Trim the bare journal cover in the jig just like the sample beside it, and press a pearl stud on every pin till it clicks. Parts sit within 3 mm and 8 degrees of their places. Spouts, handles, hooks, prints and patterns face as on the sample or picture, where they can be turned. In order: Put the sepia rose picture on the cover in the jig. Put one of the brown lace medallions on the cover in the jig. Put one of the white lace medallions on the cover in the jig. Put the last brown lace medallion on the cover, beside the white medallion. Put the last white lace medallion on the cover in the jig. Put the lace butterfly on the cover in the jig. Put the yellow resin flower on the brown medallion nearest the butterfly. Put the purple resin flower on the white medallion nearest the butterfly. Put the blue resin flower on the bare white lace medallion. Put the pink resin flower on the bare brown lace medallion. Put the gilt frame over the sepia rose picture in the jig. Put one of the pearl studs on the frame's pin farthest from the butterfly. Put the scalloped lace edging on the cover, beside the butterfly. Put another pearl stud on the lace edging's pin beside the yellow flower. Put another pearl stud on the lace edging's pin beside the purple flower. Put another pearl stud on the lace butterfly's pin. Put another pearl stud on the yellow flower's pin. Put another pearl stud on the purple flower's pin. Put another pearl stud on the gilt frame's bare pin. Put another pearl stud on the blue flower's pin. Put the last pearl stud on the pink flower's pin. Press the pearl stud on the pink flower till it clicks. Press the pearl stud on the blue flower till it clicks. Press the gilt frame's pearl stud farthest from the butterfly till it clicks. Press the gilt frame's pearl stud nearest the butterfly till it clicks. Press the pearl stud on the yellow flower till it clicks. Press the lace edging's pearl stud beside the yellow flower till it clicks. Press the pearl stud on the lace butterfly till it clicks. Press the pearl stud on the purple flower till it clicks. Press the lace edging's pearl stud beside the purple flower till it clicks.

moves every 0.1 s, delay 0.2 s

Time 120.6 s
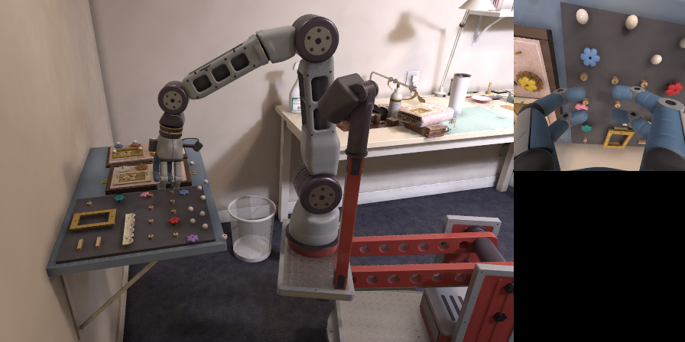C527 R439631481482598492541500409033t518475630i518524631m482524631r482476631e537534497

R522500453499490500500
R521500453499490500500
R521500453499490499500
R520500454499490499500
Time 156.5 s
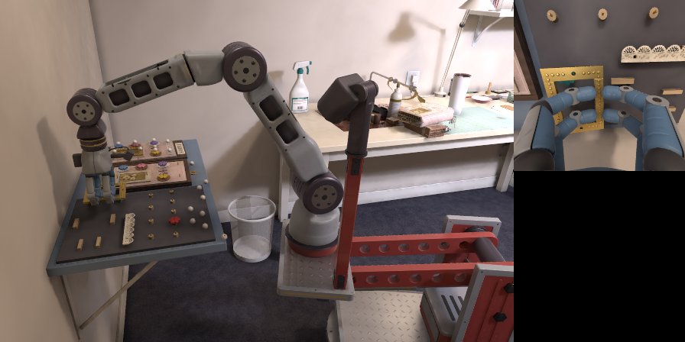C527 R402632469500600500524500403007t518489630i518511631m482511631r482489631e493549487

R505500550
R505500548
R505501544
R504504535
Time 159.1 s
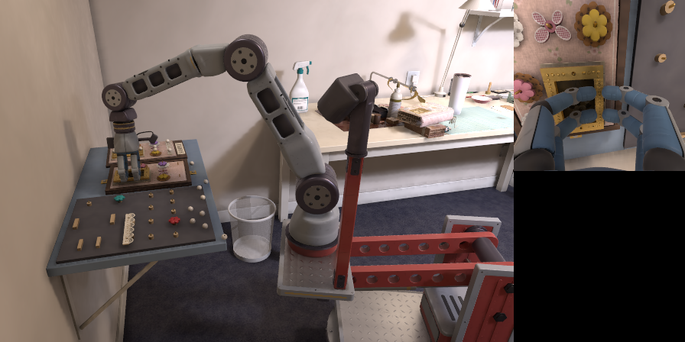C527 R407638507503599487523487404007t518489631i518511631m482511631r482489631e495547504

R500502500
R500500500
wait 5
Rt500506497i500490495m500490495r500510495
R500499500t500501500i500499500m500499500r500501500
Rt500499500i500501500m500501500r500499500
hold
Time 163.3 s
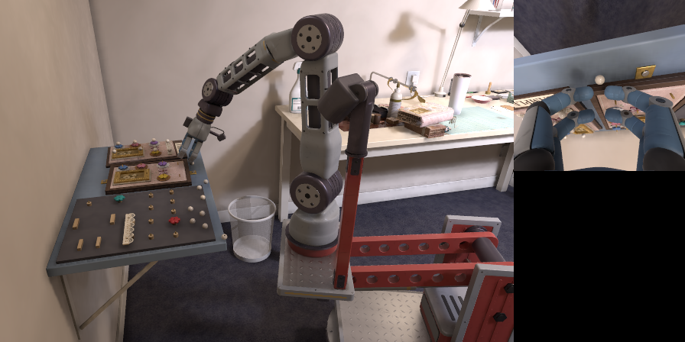C527 R442637545453588496508500400014t518485631i518515631m482515631r482485631e540534503

R500506500
R500504500
hold
R500500500
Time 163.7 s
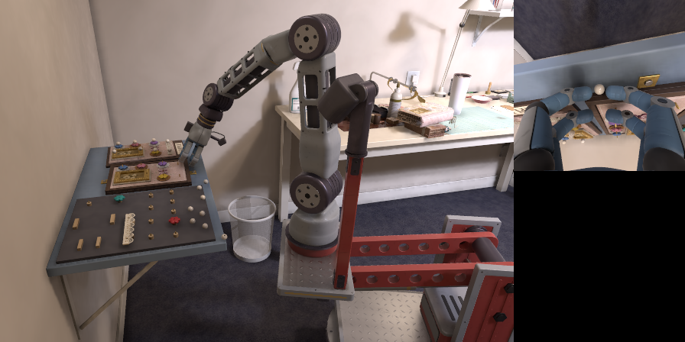C527 R442641545453588496508500400017t518484631i518517631m482516630r482483631e538534504

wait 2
R500501500t500504500i500496499m500497500r500504499
Rt500506500i500494499m500495500r500506499
R500501500i500495500r500505500
Rt500499500i500499500m500495500r500505500
Ri500500499m500495500r500505500
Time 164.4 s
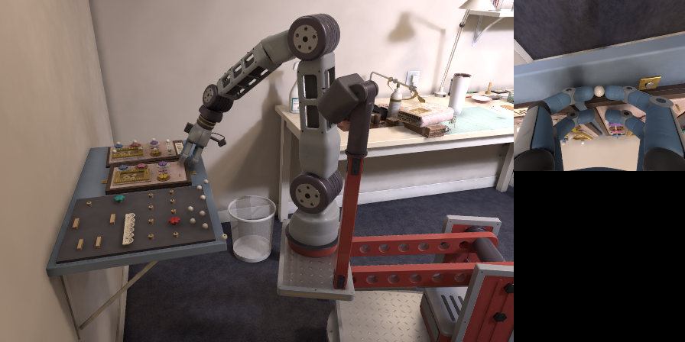C527 R442642544453588496508500400011t518487631i518514631m482514630r482486630e538534504

Rr500505500
Rm500495500r500505500
Rt500501500i500499500m500499500r500501500
Rt500504498i500495498m500496497r500504497
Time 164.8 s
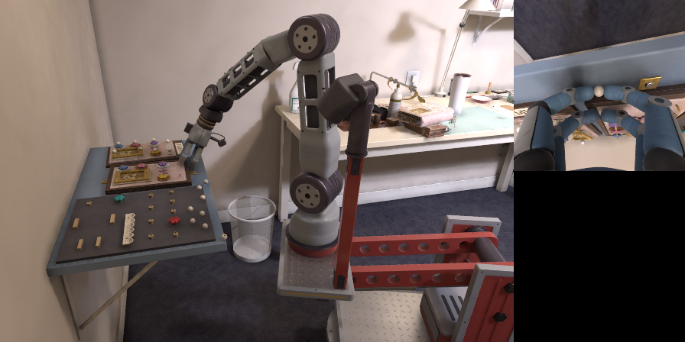C527 R442642544453588496508500400012t518486631i518514630m482508630r482492631e538534504

R500499500t500505498i500493497m500494496r500506496
R500495500
R500489500t500505498i500493497m500494497r500506497
R500480500i500492497m500494497
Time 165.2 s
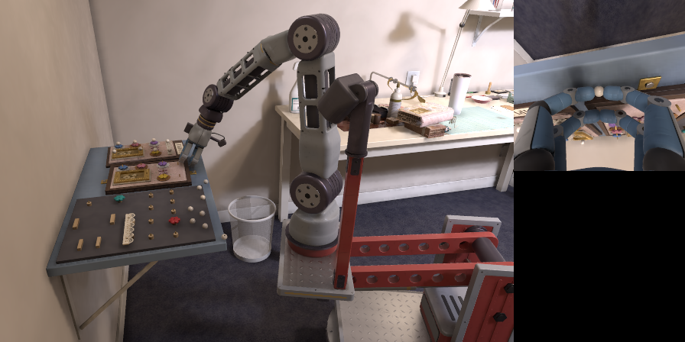C527 R442642544453588496508500400009t518488630i518512630m482507630r482494630e538534504

R497473498t500505498m500493497r500507497
R485475489500497500500i500491496r500507496
R471482480500495500500t500506497i500491495m500492496r500508496
R460491473499494500500r500508495
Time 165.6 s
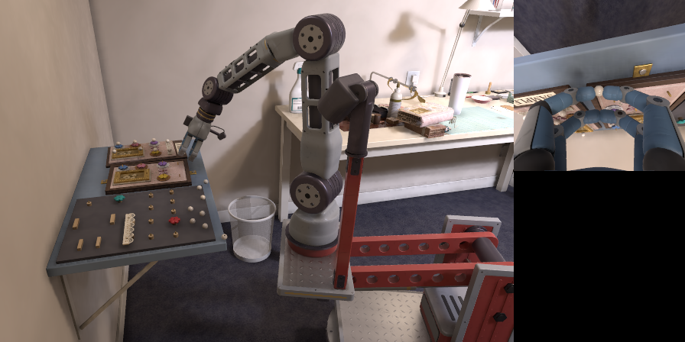C527 R442634544453588497508500400008t518488630i518512630m482506630r482494630e541534502

R455496469499494500500i500490495r500509495
R453500468500493500500t500507497i500489494m500491495
R454500468500493500500t500508496i500488493m500489494r500511493
R454500468500493501500t500509495i500486491m500488492r500512492
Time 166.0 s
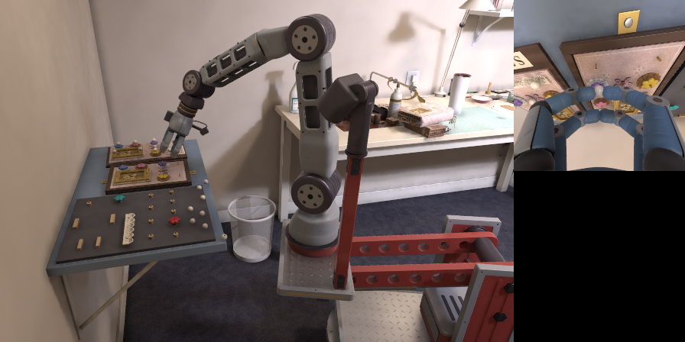C527 R426629534454588493516500401007t518488630i518512631m482506630r482494630e534535504

R454500468499493501500i500485491m500487492r500513492
R456500469499494501500t500510494i500484490m500486491r500514491
R460501472500494500500
R467503477500495500500
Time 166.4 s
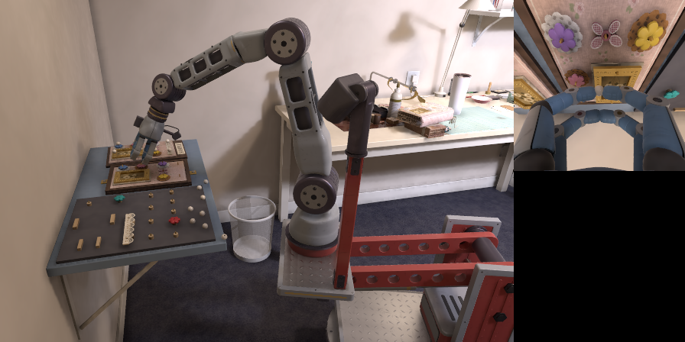C527 R406629521455588488526500403007t518489630i518512631m482505629r482495630e519538506

R475506483500496501500
R486506490
R494505496
R499503500
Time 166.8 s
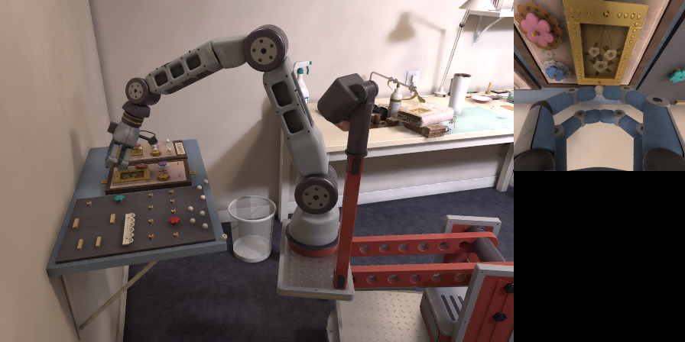C527 R392630511456589485533500405007t518489630i518512631m482505629r482495630e507542505

R500502500
hold
hold
hold
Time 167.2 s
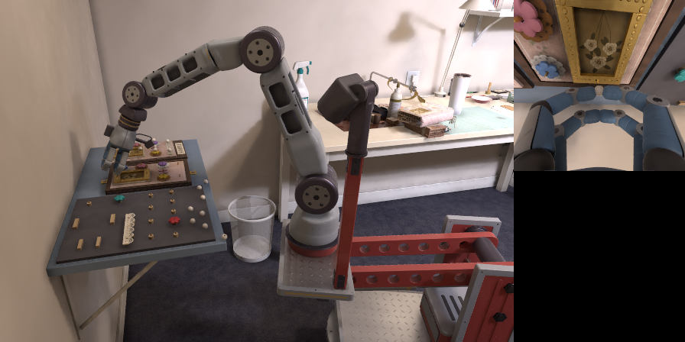C527 R390632510455588485533500406007t518489630i518512631m482505629r482495630e505542505

R500501501
R499503502
R498504501
R498504500
R499504500
R500504500
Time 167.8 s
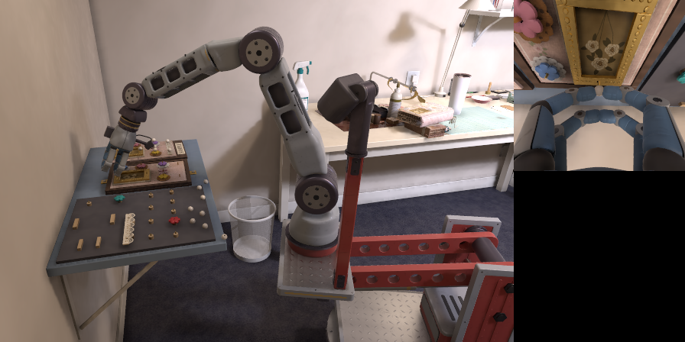C527 R390633510455588485533500406007t518489630i518512631m482505629r482495630e505543505

R500504500
R500504500
R500504500
R500504500
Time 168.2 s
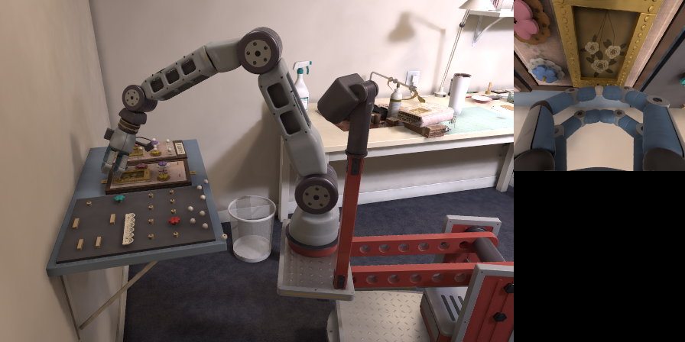C527 R390635510455588485533500406007t518489630i518512631m482505629r482495630e504543505

R500504500
R500500500
hold
hold
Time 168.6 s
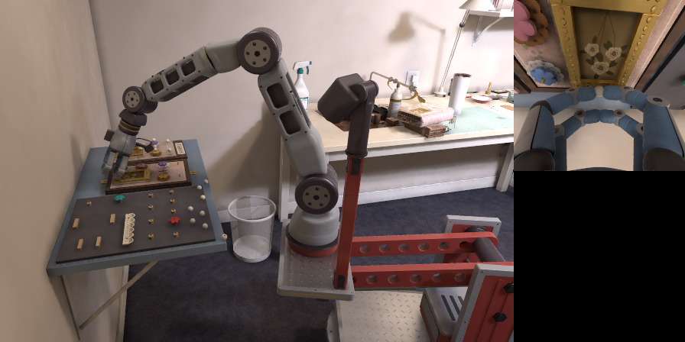C527 R390635510455588485533500406007t518489630i518512630m482505629r482495630e504543505

Rt500509495i500483489
hold
hold
R500500500t500507496i500487492m500489493r500511493
R500499500t500502499i500495498m500496498r500504498
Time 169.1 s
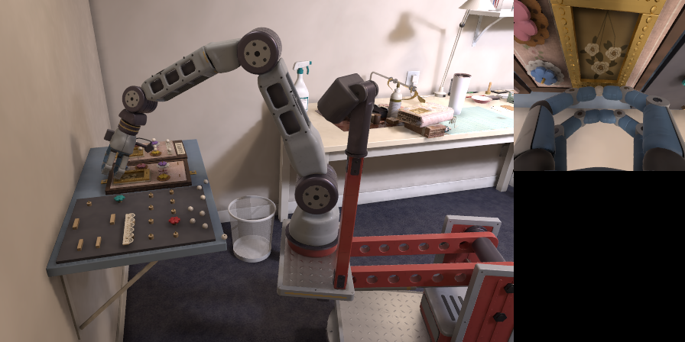C527 R390635510455588485533500406007t518489630i518512631m482505629r482495630e504543505

Rt500499500i500500501m500500501r500500501
Ri500501500m500501500r500499500
hold
Rt500499499i500501499m500501499r500499499
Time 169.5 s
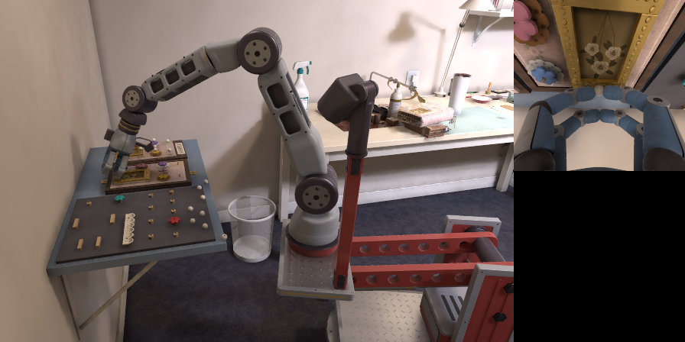C527 R390635510455588485533500406009t518488631i518513631m482506631r482494631e504543505

Rt500497499i500503499m500502499r500498499
Rt500493500i500507499m500508500r500492500
R500499500t500491501i500509500m500513501r500487501
R500497500t500494501r500489501
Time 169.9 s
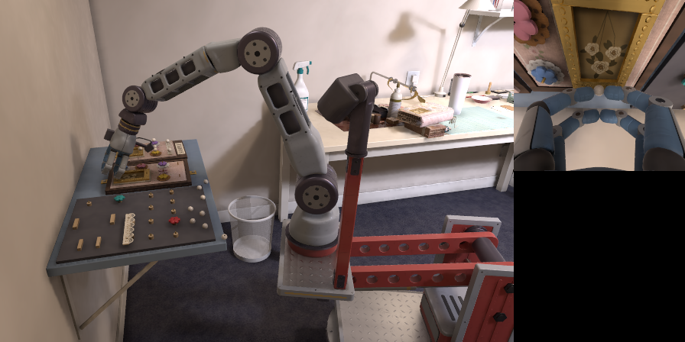C527 R390635510455588485533500406014t518485630i518515630m482508630r482492630e504543505

R500492500t500498500i500502500r500493500
R501487499500501499500
R505485490500508497500i500499500
R511486479501516495500
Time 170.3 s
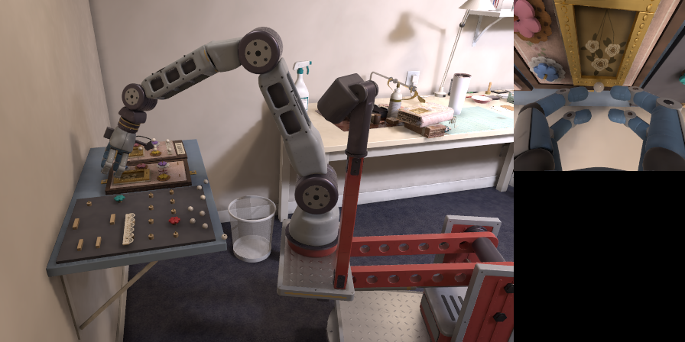C527 R390633510455588485533500406028t518478631i518522631m482520631r482480631e504543505

R516491467501523493500
R519496461501527492500
R521500456500530491500
R522500454499533490500
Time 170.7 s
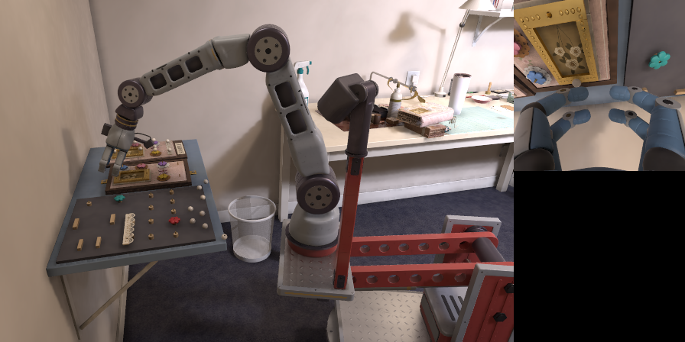C527 R395628500460592496508500400027t518479630i518521630m482521631r482479630e509541501

R523500453497534490500
R523500453496534490500
R523500453495534490500
R523501453494534491500
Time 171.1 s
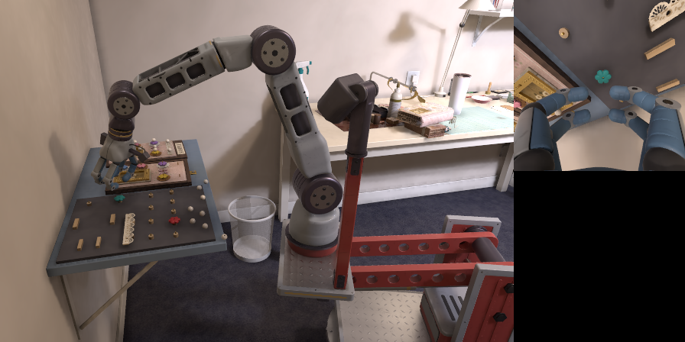C527 R404628481474596510462500408027t518479630i518521631m482521631r482479630e510541492

R524500453493533492500
R524500454492533493500
R522501456491532494500
R521502459491531495500
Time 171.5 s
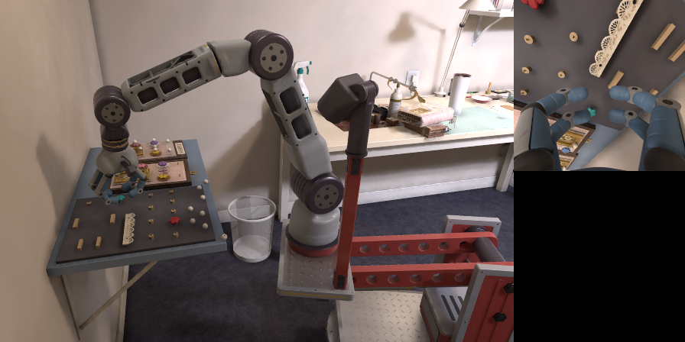C527 R415628461491599510423500436027t518479630i518521631m482521631r482479630e507542485

R516508469493525496500
R510515481495516497500
R504516492497508499500
R501511497
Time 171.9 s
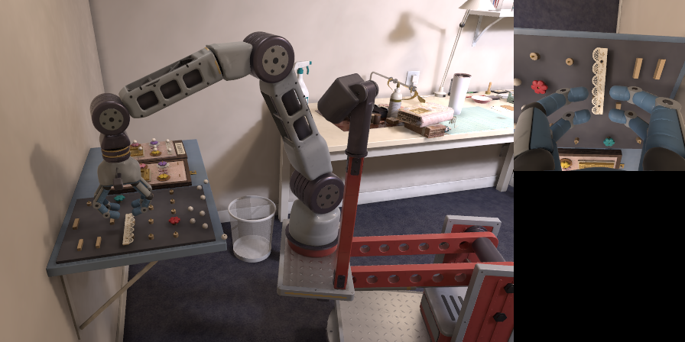C527 R422630446499600502404500472027t518479630i518521631m482521631r482479630e507543481

R500505500
hold
hold
hold
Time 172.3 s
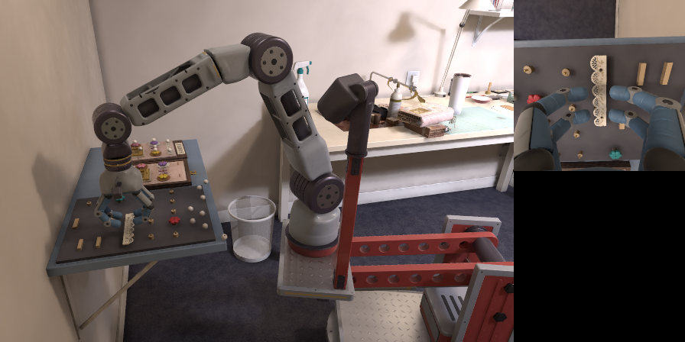C527 R423634444500600500403500476027t518479630i518521631m482521631r482479630e506544481

hold
R499505501
R498510502501500500500
R499512502
R499509501
R500506500
